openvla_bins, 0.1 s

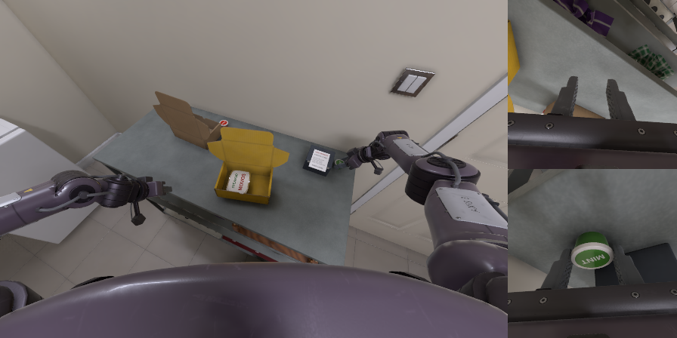R 433 -28 851, -34 23 91, -70 58 -41, 50. L -346 81 646, 7 11 99, -99 15 6, 36. Base. Head -1 55. Camera 706, 0 -57 -82

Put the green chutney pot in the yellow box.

128 120 115 128 128 128 110 128 128 128 128 128 128 83 128 128 128 128 128
